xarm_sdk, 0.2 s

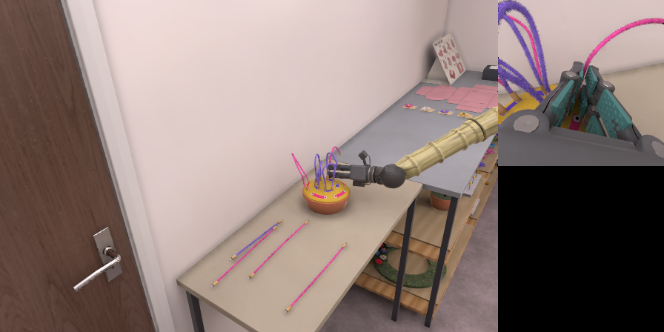R 855 -326 100, 98 2 -17, -7 -86 -50, 7. Base. Camera 282 864 847, 56 -68 -48, -79 -61 -8
arm.set_servo_cartesian([854.6, -325.9, 100.2, -109.3, -58.1, -72.2])
arm.set_gripper_position(55)
base.move(0.0, 0.0, 0.0)

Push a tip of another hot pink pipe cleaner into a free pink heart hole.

arm.set_servo_cartesian([853.9, -325.9, 99.8, -110.9, -58.0, -70.1])
arm.set_gripper_position(257)
